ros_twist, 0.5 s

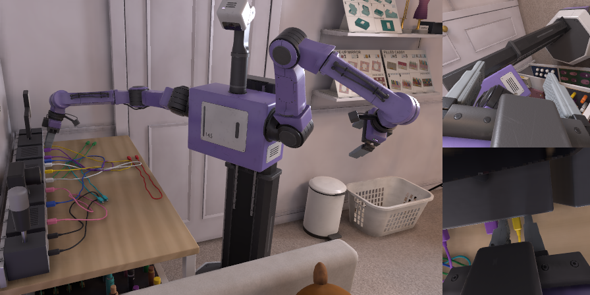R 338 -797 48, 29 -16 -94, -50 -87 0, 25. L 35 437 305, -48 -57 -67, 69 24 -69, 94. Base. Camera 1177 721 675, -77 -53 -36, -58 81 5

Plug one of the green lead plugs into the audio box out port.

right_twist: {linear: {x: -0.048, y: 0.017, z: 0.083}, angular: {x: 0.00, y: 0.00, z: -0.30}}
right_gripper: {position: 0.025}
left_twist: {linear: {x: 0.000, y: 0.000, z: 0.000}, angular: {x: 0.00, y: 0.00, z: 0.00}}
left_gripper: {position: 0.094}
cmd_vel: {linear: {x: 0.000, y: 0.000}, angular: {z: 0.000}}
